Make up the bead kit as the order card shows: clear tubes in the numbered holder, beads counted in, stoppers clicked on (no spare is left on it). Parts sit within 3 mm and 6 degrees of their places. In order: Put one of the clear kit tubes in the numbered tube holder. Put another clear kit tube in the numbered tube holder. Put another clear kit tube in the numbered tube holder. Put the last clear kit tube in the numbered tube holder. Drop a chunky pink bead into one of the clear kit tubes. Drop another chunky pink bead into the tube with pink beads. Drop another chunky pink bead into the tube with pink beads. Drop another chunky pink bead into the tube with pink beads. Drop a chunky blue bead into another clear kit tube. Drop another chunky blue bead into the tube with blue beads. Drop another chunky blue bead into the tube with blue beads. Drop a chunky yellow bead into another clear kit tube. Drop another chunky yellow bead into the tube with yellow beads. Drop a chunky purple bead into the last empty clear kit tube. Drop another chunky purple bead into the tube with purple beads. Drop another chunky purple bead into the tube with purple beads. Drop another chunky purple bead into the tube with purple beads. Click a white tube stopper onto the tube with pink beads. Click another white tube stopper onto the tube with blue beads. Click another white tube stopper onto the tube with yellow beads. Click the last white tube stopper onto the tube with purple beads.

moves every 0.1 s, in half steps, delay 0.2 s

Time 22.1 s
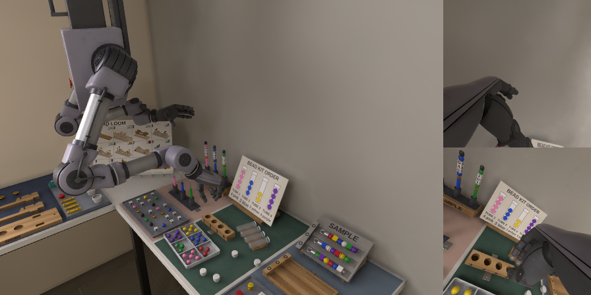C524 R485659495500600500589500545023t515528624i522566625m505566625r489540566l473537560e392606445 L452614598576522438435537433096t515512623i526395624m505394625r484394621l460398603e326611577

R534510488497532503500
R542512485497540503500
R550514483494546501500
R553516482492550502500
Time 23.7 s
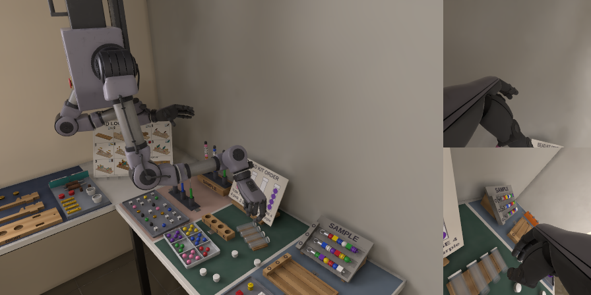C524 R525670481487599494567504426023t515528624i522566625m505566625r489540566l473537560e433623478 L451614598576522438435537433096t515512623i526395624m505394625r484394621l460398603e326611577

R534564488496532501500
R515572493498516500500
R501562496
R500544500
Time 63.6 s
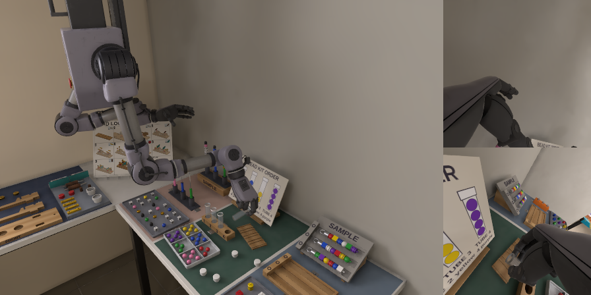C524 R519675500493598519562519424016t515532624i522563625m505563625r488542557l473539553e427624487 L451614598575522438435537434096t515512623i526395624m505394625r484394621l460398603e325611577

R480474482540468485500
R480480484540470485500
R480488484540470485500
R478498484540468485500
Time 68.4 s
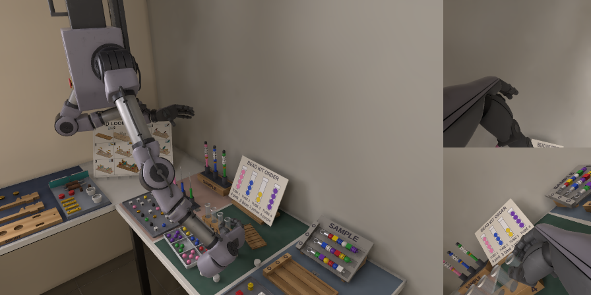C524 R501683488475518595597498526018t515530625i522564625m505563625r488543556l472540551e450609451 L451614598576522438435537433096t515512623i526395624m505394625r484394621l460398603e326611577

Rt500498500i500502500m500502500
Rt500496500i500504500m500504500
Rt500496500m500503500r500500501l500500501
Ri500502500r500499505l500499504
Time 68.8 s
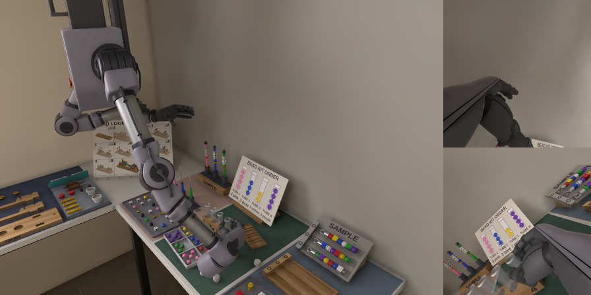C524 R501683488475518595597498526022t515529625i522566625m505565625r488543556l472539551e450609451 L451614598576522438435537433096t515512623i526395624m505394625r484394621l460398603e326611577

Rr500497506l500499505
R503484493r500498507l500499505
R503462485500500498500r500499505l500499505
R495450477496492491500r500500504
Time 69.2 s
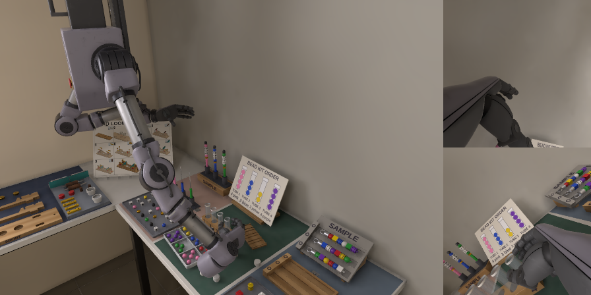C524 R501682488475518595597498525028t515526625i522568625m505568625r489540561l473538555e450609451 L451614598576522438435537433096t515512623i526395624m505394625r484394621l460398603e326611577

R489450478492482483500
R484462483489474476500l500500501
R478476484485470470500
R474484485483468469500
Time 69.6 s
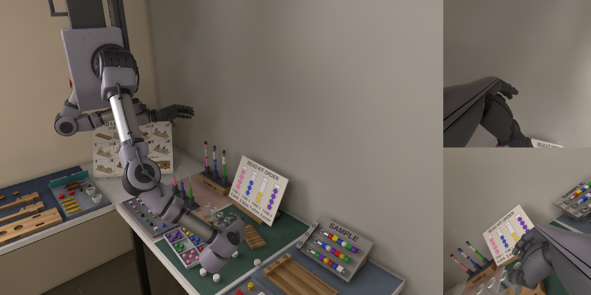C524 R499673484469525592594491534028t515525625i522568625m505568625r489540566l473538559e442605439 L451614598575522438435537434096t515512623i526395624m505394625r484394621l460398603e326611577

R473484488483468467500
R473482488483466467500
R472484486485466468500
R473484488485466468500
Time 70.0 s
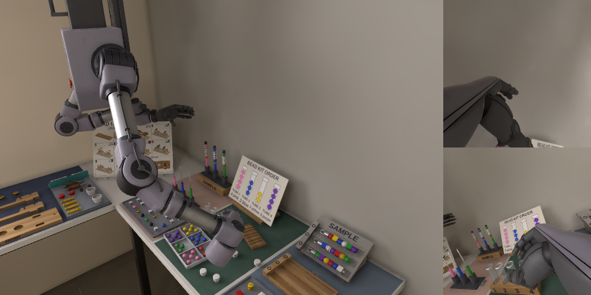C524 R493670480457545578579476557028t515525625i522568625m505568625r489540566l473538559e441599433 L451614598576522438435537434096t515512623i526395624m505394625r484394621l460398603e326611577

R473486490483468469500
R473486490485470470500
R477488491489476476500
R484490493492484483500
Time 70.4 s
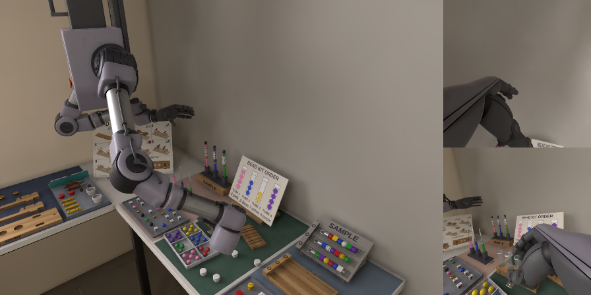C524 R487667477453564560555468577028t515525625i522568625m505568625r489540566l473538559e440593426 L451614598576522438435537433096t515512623i526395624m505394625r484394621l460398603e326611577

R491494496494488489500
R496498499497494495500
hold
hold
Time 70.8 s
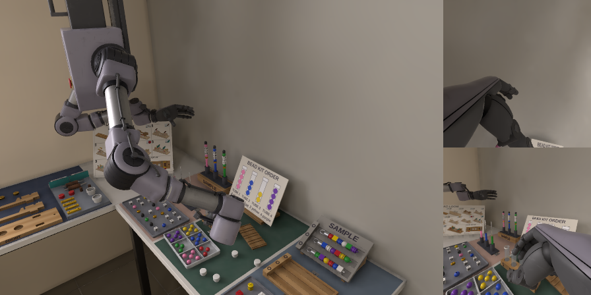C524 R484666475454573551542467585028t515525625i522568625m505568625r489540566l473538559e440587421 L451614598576522438435537433096t515512623i526395624m505394625r484394621l460398603e326611577

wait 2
Rt500494501i500507502m500495497
Rt500482502i502520503m500482483
Rt500470500i503530501m500475463
Rt501469497i503528497m500481459
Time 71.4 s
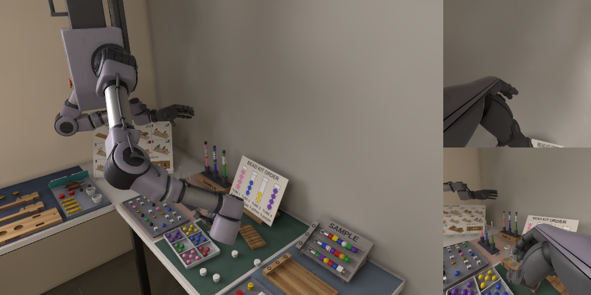C524 R484666475454573551542467585031t515523625i523572626m505565623r489540566l473538559e440587421 L451614598576522438435537433096t515512623i526395624m505394625r484394621l460398603e326611577

Rt501478496m500495470
Ri501507498m500499486
Rt500496499m500500495
Rm500500496
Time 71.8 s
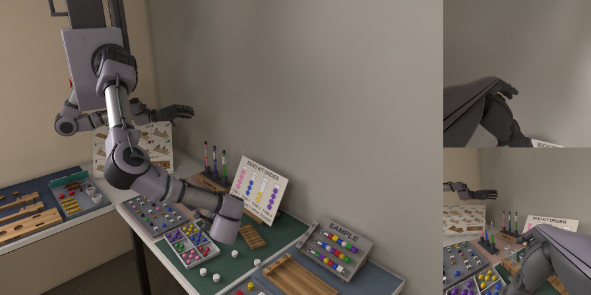C524 R484666475454573551542467585067t515490623i525600626m505543579r489540566l473538559e440587421 L451614598576522438435537433096t515512623i526395624m505394625r484394621l460398603e326611577

Rt500504501i500499500
R497500497497496497500t500511502i500495501
R495502495496492493500t499513502i499492501
R492506493495490489500t499514501i499491500
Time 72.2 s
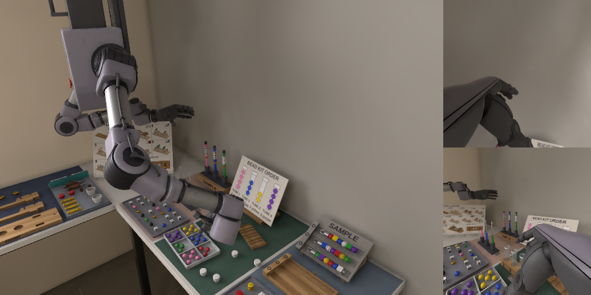C524 R484666475454573551542467585069t515490623i526603625m505544575r489540566l473538559e440587421 L451614598576522438435537433096t515512623i526395624m505394625r484394621l460398603e326611577

R488508492493486485500t500511500i499490500
R486508491490484484500t500510500i499490500
R486508491490482484500t500509500i499489500
R486508491492482483500t500510500i499489500
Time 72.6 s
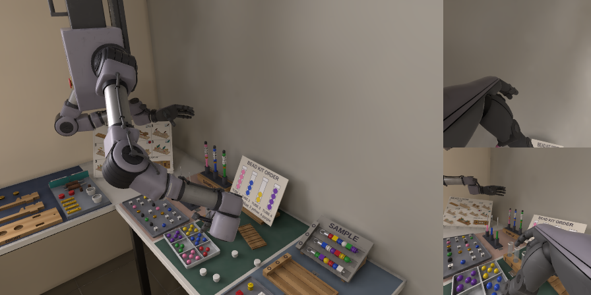C524 R482667473457579543531468590047t515506625i525591626m505544574r489540566l473538559e440585420 L451614598576522438435537433096t515512623i526395624m505394625r484394621l460398603e326611577

R486508491492484483500t500510500i499490500
R486508491490484484500t500508500i499490500
R486508493490482484500t500507500i499489500
R486510493490482484500t500507500i499489500
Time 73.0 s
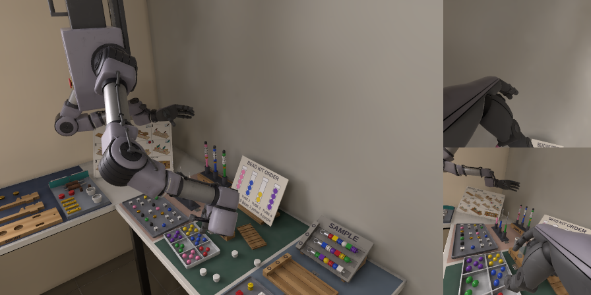C524 R479669471463587533515471594029t515517625i523578626m505544574r489540566l473538559e439582418 L451614598576522438435537433096t515512623i526395624m505394625r484394621l460398603e326611577

R486510491490484484500t500509500i499494500
R485508489492484483500t500504500i499494500
R483508489492482483500t500505500
R484508491492482483500t500504499i499494499
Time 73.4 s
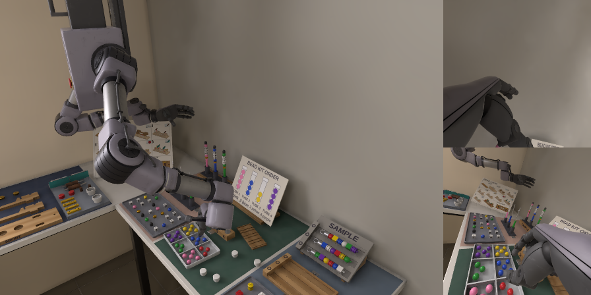C524 R477672469470593522500477597014t515526625i522567626m505544574r489540566l473538559e438579416 L451614598576522438435537433096t515512623i526395624m505394625r484394621l460398603e326611577

R486510491490484484500t500502500i500499500
R486510491490484484500
R486510491490484484500i500502500
R484510491492482483500
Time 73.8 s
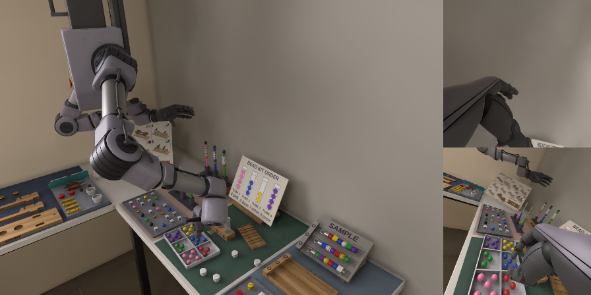C524 R474674466480597513485484597009t515529624i522562626m505544574r489540566l473538559e438576414 L451614598576522438435537433096t515512623i526395624m505394625r484394621l460398603e326611577

R484510491492482483500
R486516491490484484500
R486526491490484484500
R486542493493486485500
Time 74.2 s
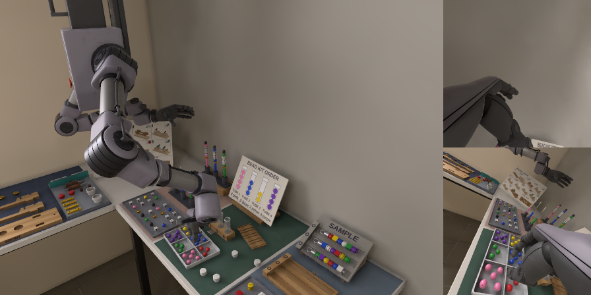C524 R471676464491599505471492595010t515529625i522564626m505544574r489540566l473538559e436573412 L451614598576522438435537433096t515512623i526395624m505394625r484394621l460398603e326611577

R490556494496492491500
R496552499497496497500
R498540500
R500522500
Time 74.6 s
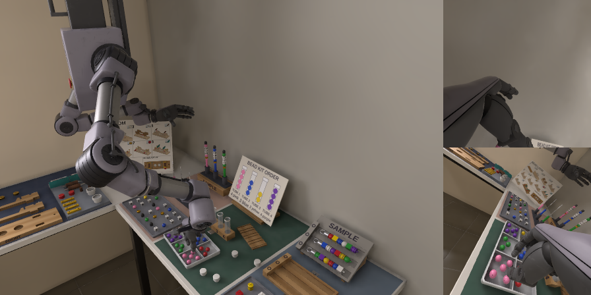C524 R469686462500600501463499593010t515529625i522564626m505544574r489540566l473538559e428581416 L451614598576522438435537433096t515512623i526395624m505394625r484394621l460398603e326611577

hold
hold
R500512500
R500524500
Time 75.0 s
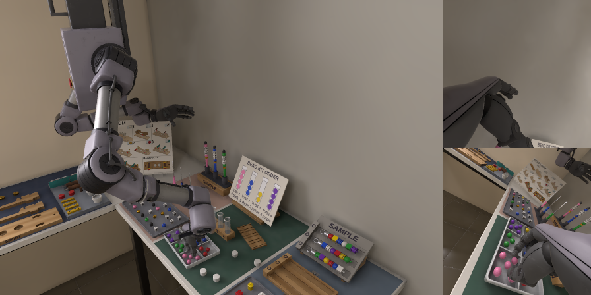C524 R469690462500600500462500592010t515529625i522564626m505544574r489540566l473538559e424589420 L451614598576522438435537433096t515512623i526395624m505394625r484394621l460398603e326611577

R498524502
R500516502
R500508500
hold
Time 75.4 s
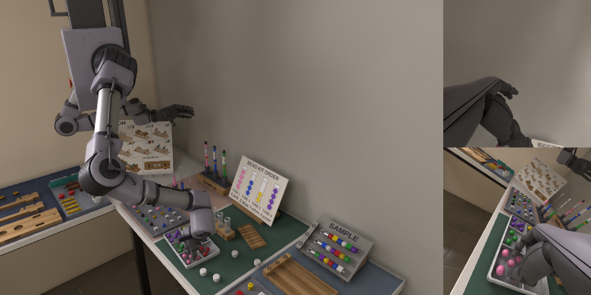C524 R469694462500600500462500593010t515529625i522564626m505544574r489540566l473538559e423593423 L451614598576522438435537433096t515512623i526395624m505394625r484394621l460398603e326611577

hold
hold
Rt500504499i500498500
Rt500507499i499495500
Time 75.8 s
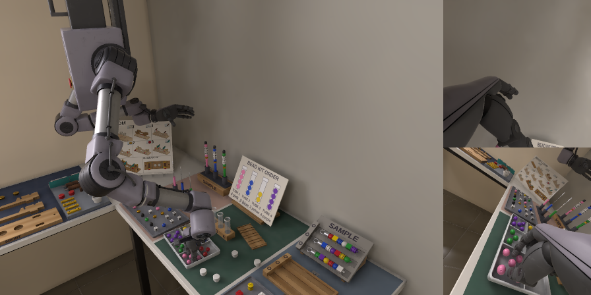C524 R469695462500600500462500593010t515529625i522564626m505544574r489540566l473538559e423594424 L451614598576522438435537433096t515512623i526395624m505394625r484394621l460398603e326611577

Rt500506500
Rt500504500i499495500
Rt501501500i500497499
Rt501505498i499493498m500500498r500500498l500500499
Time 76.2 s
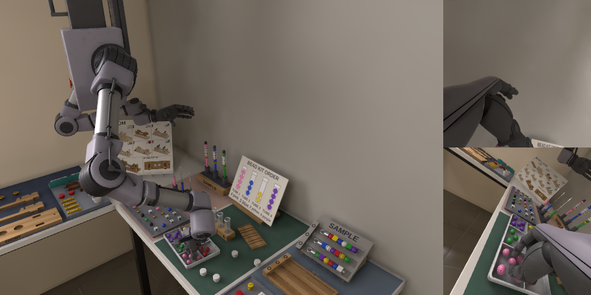C524 R469695462500600500462500593004t515533625i522561626m505544574r489540566l473538559e423594424 L451614598576522438435537433096t515512623i526395624m505394625r484394621l460398603e326611577

R502494500t501508497i499492497m500500497r500500497l500500497
R503470503m500500497
R506448519t501510497i499491497m500500497r500500497
R514442556t502509498m500500497r500500497l500500498
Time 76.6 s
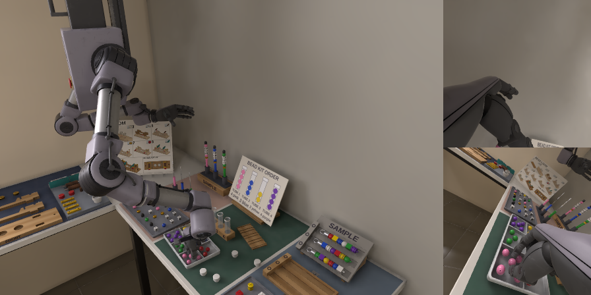C524 R469694462500600500462500593003t514534624i521559626m505544572r489540564l473538557e423593424 L451614598576522438435537433096t515512623i526395624m505394625r484394621l460398603e326611577

R523448595m500500497l500500498
R528452621m500500497r500500497l500500498
R530454627m500500497l500501498
R532460626
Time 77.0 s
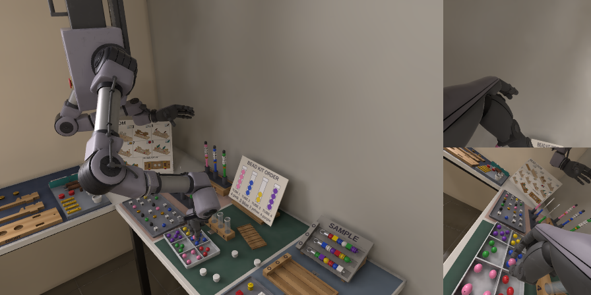C524 R472682477500600500462500592002t514534624i521559626m505544569r489540560l473538555e424591421 L451614598576522438435537433096t515512623i526395624m505394625r484394621l460398603e326611577

R531468624m500500497r500501498l500501498
R528484609
R521496586
R513504559m500501498r500501499l500501499
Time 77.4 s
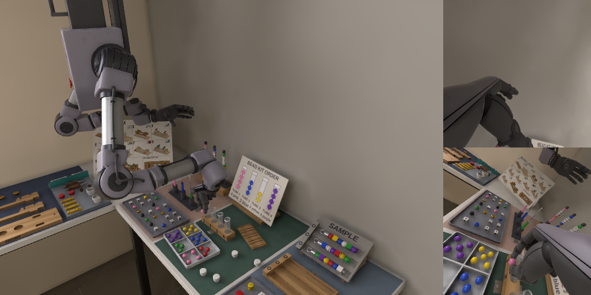C524 R479674503500600500462500593002t514534624i521559626m505544565r488541558l473539553e421610442 L451614598576522438435537433096t515512623i526395624m505394625r484394621l460398603e326611577

R507504533
R505502513
Rt503509497r500501499l500501499
hold
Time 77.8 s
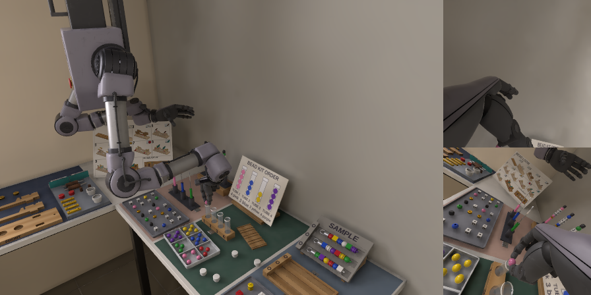C524 R481674515500600500462500593003t514534624i521559626m505545563r488542557l472540552e421619461 L451614598576522438435537433096t515512623i526395624m505394625r484394621l460398603e326611577

hold
Rt502506498i500494498
Rt500501500i500499500
Rt499500500i500501500
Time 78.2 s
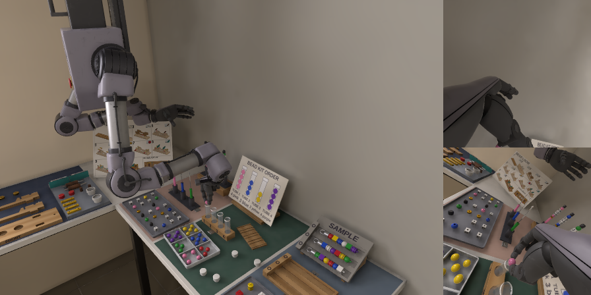C524 R481674515500600500462500593003t514534624i521559626m505545563r488543556l472540551e421620461 L451614598576522438435537433096t515512623i526395624m505394625r484394621l460398603e326611577

Rt500499500
Ri500501500
Rt500499500i500501500
Rt500497500i500503500
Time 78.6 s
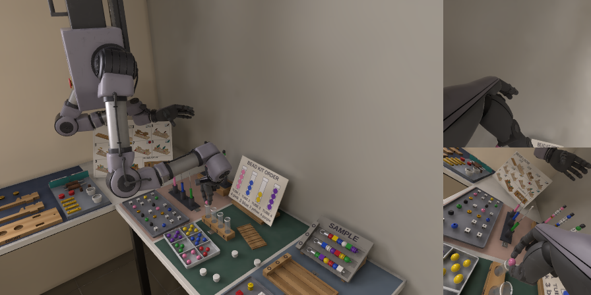C524 R481674515500600500462500593005t514533624i522561626m505545563r488543556l472540551e421620461 L451614598576522438435537433096t515512623i526395624m505394625r484394621l460398603e326611577

hold
Rm500499503r500499503l500499503
Rt501499500m500499507r500498506l500499504
R499498496m500498508r500498508l500499504
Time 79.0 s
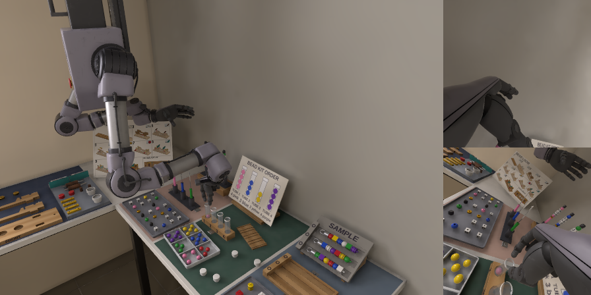C524 R481674515500600500462500593009t514530624i522563626m505545563r488543556l472540551e421620461 L451614598576522438435537433096t515512623i526395624m505394625r484394621l460398603e326611577

R493490479502502500500m500499507l500499505
R485486458504506501500m500500505r500499504
R477496431507510503500l500499504
R474510418509512504500r500500502l500499502
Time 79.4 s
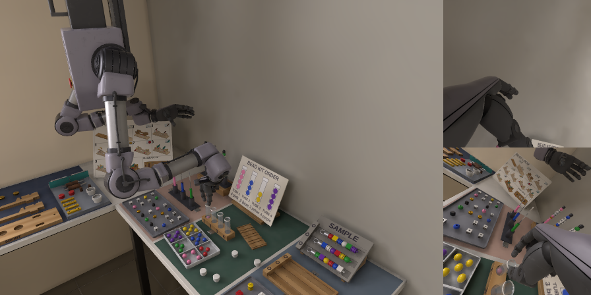C524 R480673512500600501463499593008t515530624i522564626m505543572r489540564l473539556e421618458 L451614598576522438435537434096t515512623i526395624m505394625r484394621l460398603e326611577

R473522412511516506500
R473532416513518505500
R473536416513518505500
R474536420511516506500
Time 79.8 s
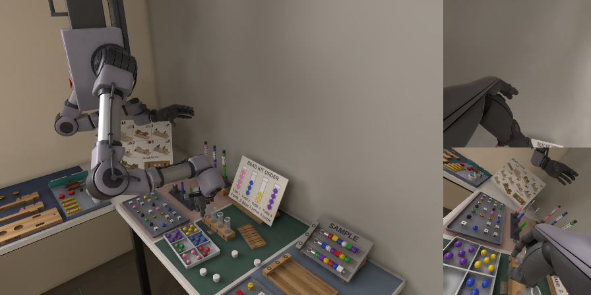C524 R475676495497600508473492596009t515530624i522564626m505543574r489540566l473538559e421603433 L451614598575522438435537434096t515512623i526395624m505394625r484394621l460398603e325611577

R477536425511516506500
R480538437509514504500
R488536462505508503500
R495534485
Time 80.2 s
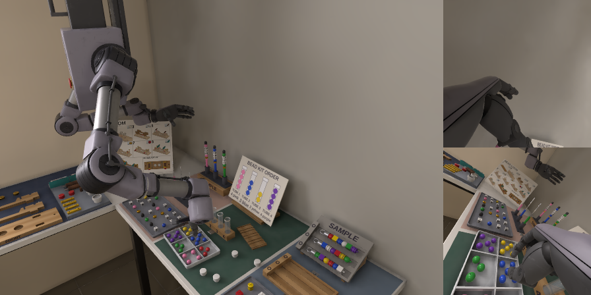C524 R470684478494598517485483597009t515530624i522564626m505543574r489540566l473538559e424589420 L451614598575522438435537434096t515512623i526395624m505394625r484394621l460398603e326611577

R499528494502500500500
R500524492
R502514489
R500504492
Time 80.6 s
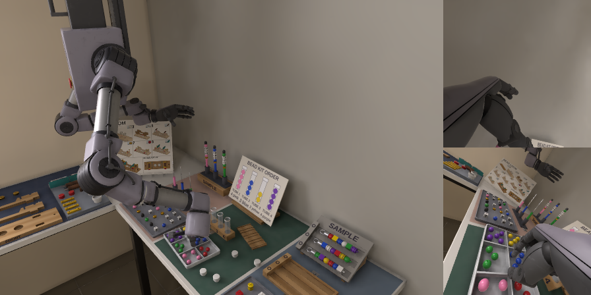C524 R469690474494598519488480597009t515530624i522564626m505543574r489540566l473538559e423592422 L451614598576522438435537433096t515512623i526395624m505394625r484394621l460398603e326611577

R500500492
R500500490
R502500489
R502500491
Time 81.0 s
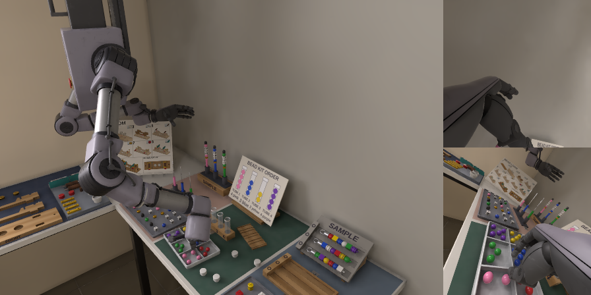C524 R469692472494598519488480597009t515530624i522564626m505543574r489540566l473538559e423593423 L451614598576522438435537433096t515512623i526395624m505394625r484394621l460398603e326611577

R502500491
R500500492
R500500492
R500496492
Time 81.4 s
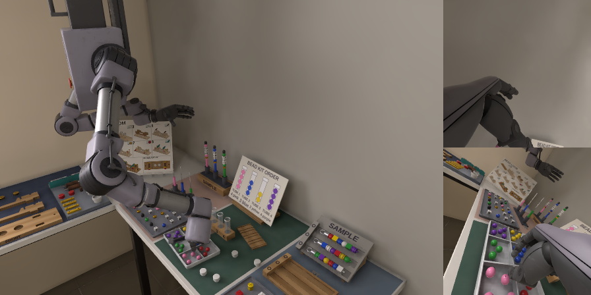C524 R469692470494598519488480597009t515530624i522564626m505543574r489540566l473538559e424592423 L451614598576522438435537433096t515512623i526395624m505394625r484394621l460398603e326611577

R501482496
R500476498498500500500
R501484496494502499500
R502498489489506498500
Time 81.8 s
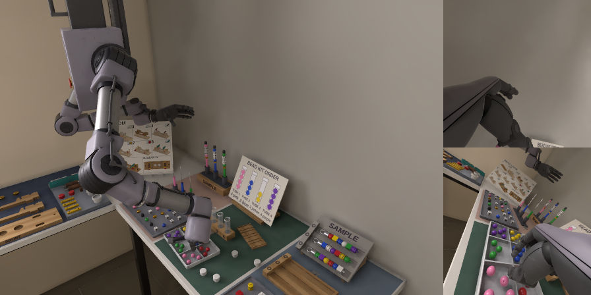C524 R469689469494598519488481597009t515530624i522564626m505543574r489540566l473538559e425590421 L451614598576522438435537433096t515512623i526395624m505394625r484394621l460398603e326611577

R504506481483510496500
R505508476478510493500
R505508478480508494500
R505506485485506495500
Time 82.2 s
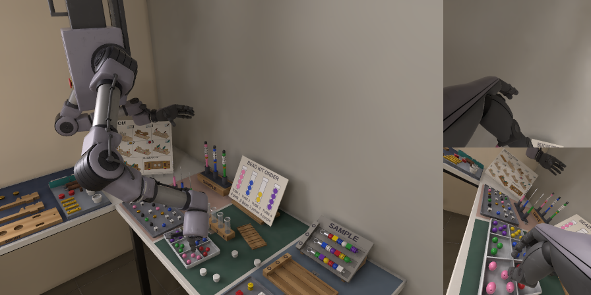C524 R470689466497600509492491599009t515530624i522564626m505543574r489540566l473538559e425585418 L451614598576522438435537433096t515512623i526395624m505394625r484394621l460398603e326611577

hold
R500500498
hold
hold
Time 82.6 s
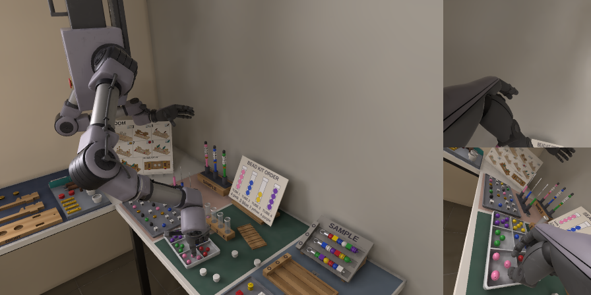C524 R471690463500600500496500600009t515530624i522564626m505543574r489540566l473538559e423584417 L451614598576522438435537433096t515512623i526395624m505394625r484394621l460398603e326611577

R500512500
R500522500
R498524500
R498518500
R500510500
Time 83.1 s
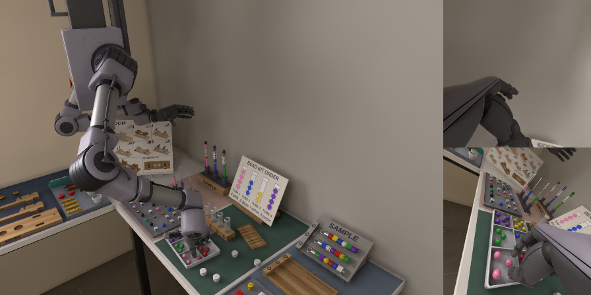C524 R471692462500600500496500600009t515530624i522564626m505543574r489540566l473538559e421587419 L451614598576522438435537433096t515512623i526395624m505394625r484394621l460398603e326611577

hold
hold
hold
Ri500498500
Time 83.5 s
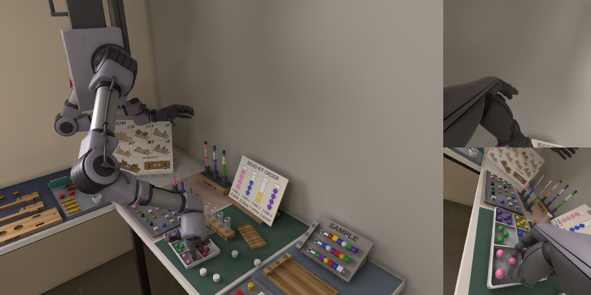C524 R471695463500600500496500600009t515530624i522564626m505543574r489540566l473538559e420590421 L451614598576522438435537433096t515512623i526395624m505394625r484394621l460398603e326611577

Rt500504500i499494499
hold
Rt500504500i499494500
Rt500501500i500499500
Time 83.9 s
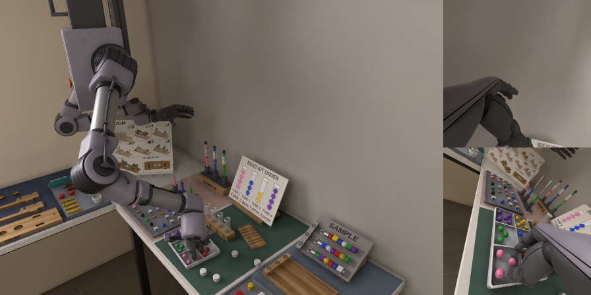C524 R471695463500600500496500600006t515531624i522560626m505543574r489540566l473538559e420589421 L451614598576522438435537433096t515512623i526395624m505394625r484394621l460398603e326611577

Rt501505498i500495498m500500499r500500499l500500499
R500498500t501508497i499492496m500500497r500500497l500500497
R500480502
R504454509t501509498m500500497r500500497
